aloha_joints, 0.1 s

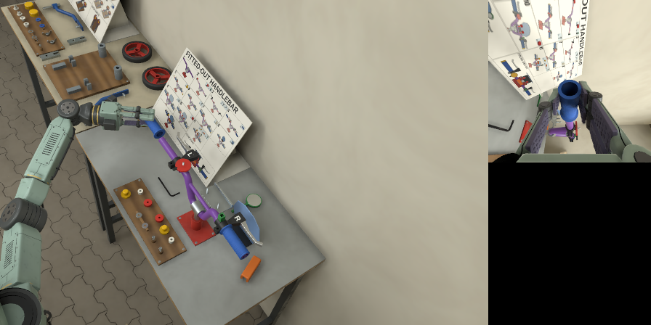R joints -79 74 50 47 45 76 -14, 771 467 206, 84 -53 -2, 0 -4 100, 30. Torso joints 600. Base. Camera 354 -441 1263, 44 45 -78, 82 -56 14
[-1.371, 1.285, 0.876, 0.828, 0.789, 1.323, -0.241, 0.25, 0.600, 0.000, 0.000, 0.000]

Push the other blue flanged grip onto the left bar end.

[-1.379, 1.261, 0.880, 0.864, 0.781, 1.314, -0.275, 0.00, 0.600, 0.000, 0.000, 0.000]
